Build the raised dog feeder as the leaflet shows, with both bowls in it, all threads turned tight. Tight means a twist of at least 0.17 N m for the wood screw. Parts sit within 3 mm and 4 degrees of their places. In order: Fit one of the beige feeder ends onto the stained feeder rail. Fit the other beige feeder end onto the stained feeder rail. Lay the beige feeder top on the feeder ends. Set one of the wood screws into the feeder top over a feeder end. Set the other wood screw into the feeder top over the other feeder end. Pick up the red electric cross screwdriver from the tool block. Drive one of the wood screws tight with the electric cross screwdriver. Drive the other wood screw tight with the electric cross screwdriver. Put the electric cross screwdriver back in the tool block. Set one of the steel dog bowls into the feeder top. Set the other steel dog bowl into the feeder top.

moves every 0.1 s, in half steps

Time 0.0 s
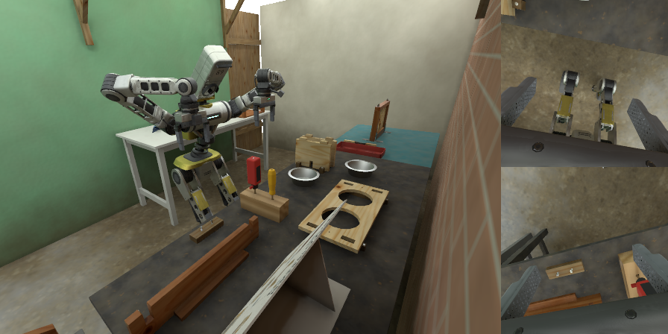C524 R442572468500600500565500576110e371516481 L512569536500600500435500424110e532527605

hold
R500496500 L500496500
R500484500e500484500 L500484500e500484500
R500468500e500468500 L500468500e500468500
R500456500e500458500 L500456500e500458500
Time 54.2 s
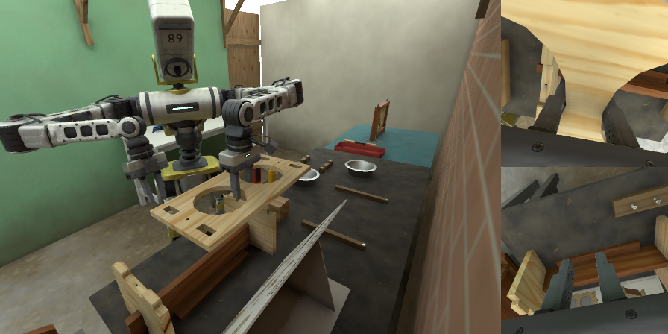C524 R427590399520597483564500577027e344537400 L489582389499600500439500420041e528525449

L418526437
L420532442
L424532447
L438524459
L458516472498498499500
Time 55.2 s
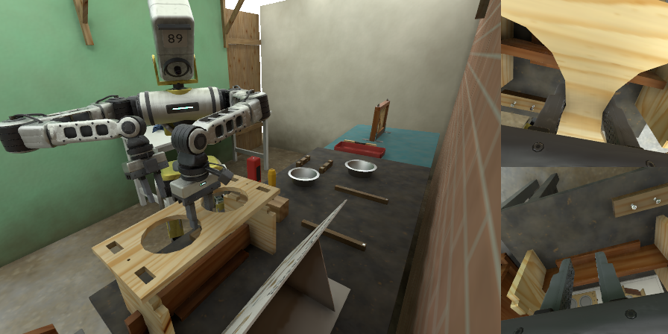C524 R427590399520597483564500577027e344538401 L465591372500600500440500420041e501532435

L497534501
L497544501499502502500
L497540501
L502528501
L500518500
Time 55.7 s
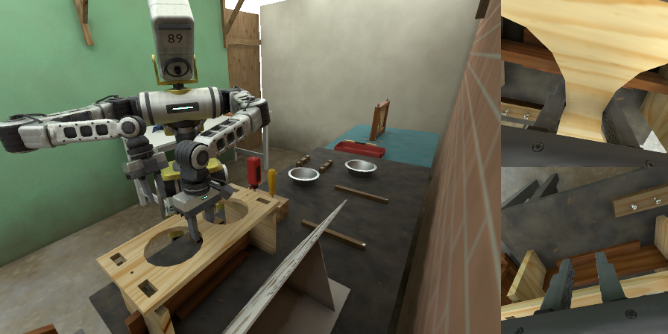C524 R427590399520597483564500577027e344538401 L465601372499600500439499421041e501537434

L500512500
L500510500
hold
L498504499497500501500
hold
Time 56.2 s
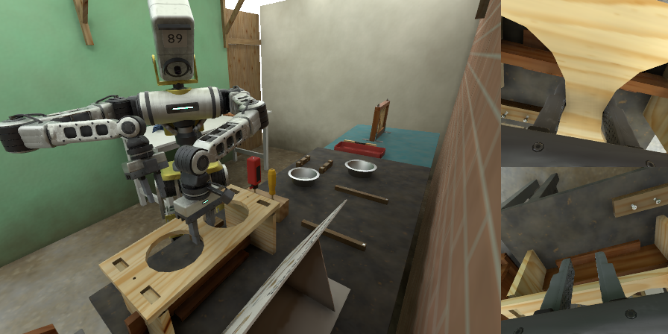C524 R427590399520597483564500577027e344538401 L465604372500600501439501421041e500538434

hold
L498496499
L500492500
L503492504
L507494508
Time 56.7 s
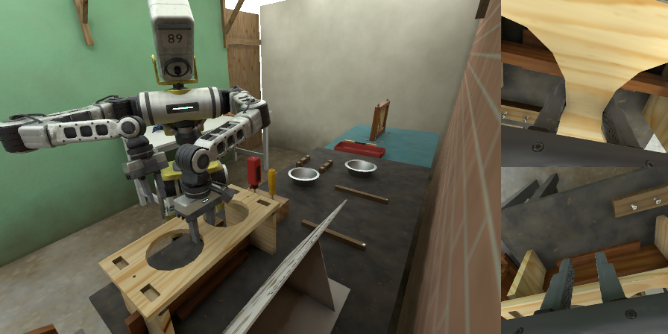C524 R427590399520597483564500577027e344538401 L465603373499600500439499420041e501538435

L503496504
L497496494
L490496488
L489498490
L496498498
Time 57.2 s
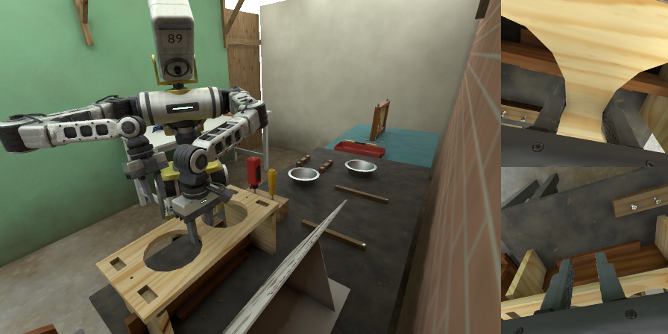C524 R427590400520597483564500577027e344538401 L464603371499600500439499420041e500538434

L504498505
L506502505
L503504504
L502504501
L500500500
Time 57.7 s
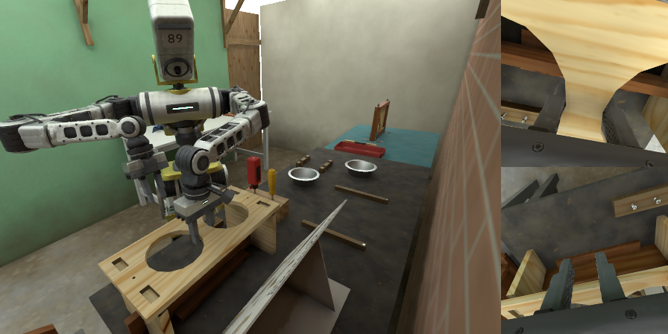C524 R427590399520597483564500577027e344538401 L465604372499600500439499421041e501538434

hold
hold
L500506500
L500516500500500500521
L500514500
hold
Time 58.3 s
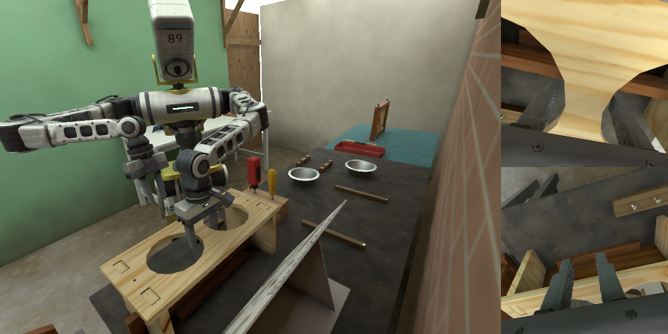C524 R427590400520597483564500577027e344537401 L465606372499600500439499421062e500539434

hold
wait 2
R511514508 L500484500
R524530519 L500464500
R539550529 L502438501
R550564538500498500500e559528479 L507422508500500500494
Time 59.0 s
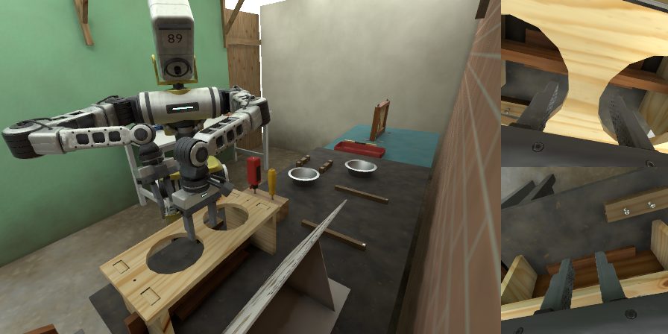C524 R433598404520597483564500577027e350541398 L465597372499600499439499421062e501536435

R557574543 L522424527e542448515
R559578547500498500500 L539442550500502500483
R557578546500498500500 L555470567
R553574541 L560492574502502501488
R541560530499498497500 L563502578503504499500
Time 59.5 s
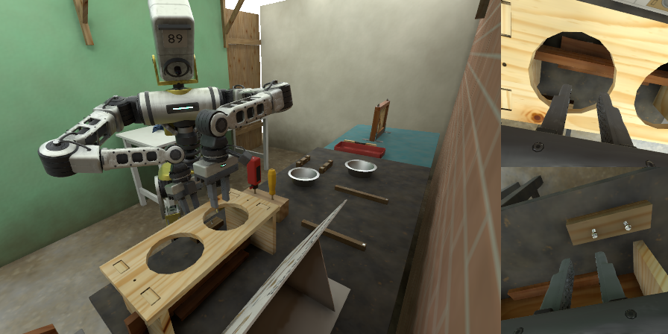C524 R448618416520597484563500578027e370553396 L477586388499600499438499422032e520526443

R526542520 L565504579503504499496
R511520510 L561504577
L558504571500502500500
L546504555
L530504538503502499500
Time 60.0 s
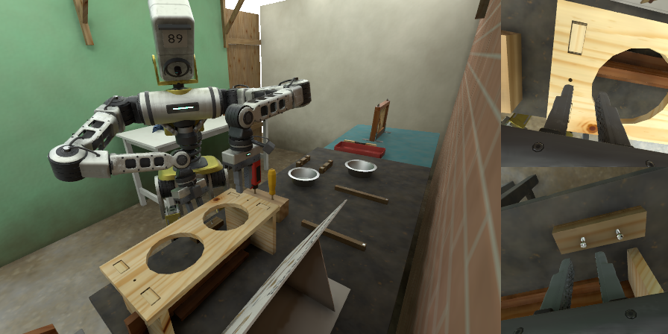C524 R450622418521596484562500578027e374557396 L492587405499600499436499423028e538526460

R501500498 L515502519
hold
R500500500
hold
R500502500
R500520500
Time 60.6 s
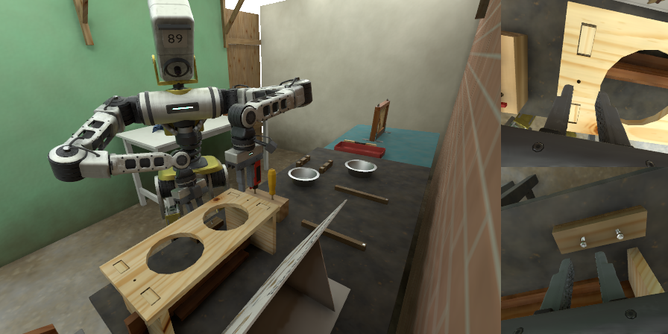C524 R450622417521596484562500578027e374557396 L493587407500600500436500423028e540526461

R502538501501498503500
R500548500
R500546500
R499530502
R499514502
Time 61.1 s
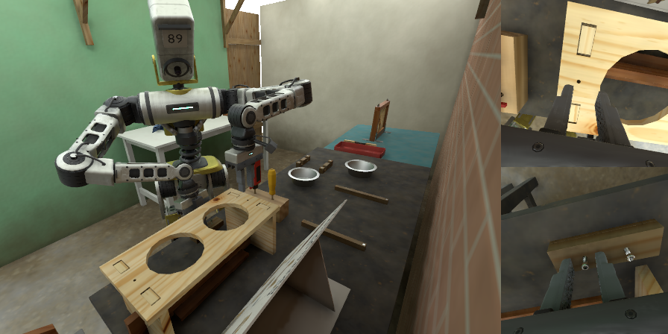C524 R450633418520597484561501579027e375562398 L493587407500600500436500423028e539526461

hold
hold
R501500498500500500473
hold
hold
